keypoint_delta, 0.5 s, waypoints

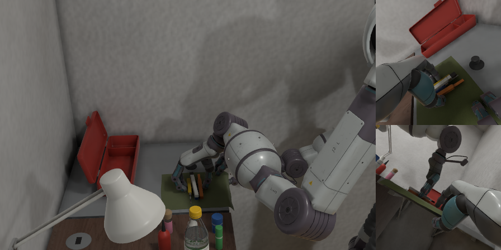R 89 1048 1578, -84 53 -6, -53 -85 -3, 33, tips 21 31 153, 30 85 155, 6 85 154. L -14 1021 1496, -1 100 -1, 100 1 0, 50, tips 21 -23 153, 30 -94 154, 6 -95 154. Base. Camera 1043, -2 47 88, 100 4 0

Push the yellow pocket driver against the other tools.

R500500500503503500498496500t500500501m500500500 L504501499470500501529500501t501487498i500511499m500508499 B500500500
